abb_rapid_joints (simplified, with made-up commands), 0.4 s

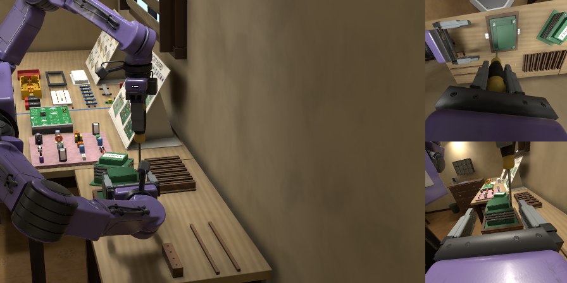R joints 82 76 68 122 22 -52 68, 379 -99 922, 2 100 0, 100 -2 0, 94. L joints 150 3 52 94 -2 -84 62, 422 -25 1040, 0 0 -100, 32 95 0, 33. Torso joints 676. Base. Camera 120 -1618 1591, 28 90 -35, 96 -29 2
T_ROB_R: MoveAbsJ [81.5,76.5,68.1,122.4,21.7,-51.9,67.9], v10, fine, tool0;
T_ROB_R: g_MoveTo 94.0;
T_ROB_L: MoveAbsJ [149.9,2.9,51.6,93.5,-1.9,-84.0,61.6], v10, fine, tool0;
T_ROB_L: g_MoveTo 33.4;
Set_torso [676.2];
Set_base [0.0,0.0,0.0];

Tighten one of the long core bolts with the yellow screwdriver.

T_ROB_L: MoveAbsJ [158.7,-6.3,40.5,93.2,12.9,-79.2,98.6], v150, fine, tool0;
T_ROB_L: g_MoveTo 0.0;
Set_base [0.0,-0.1,0.0];
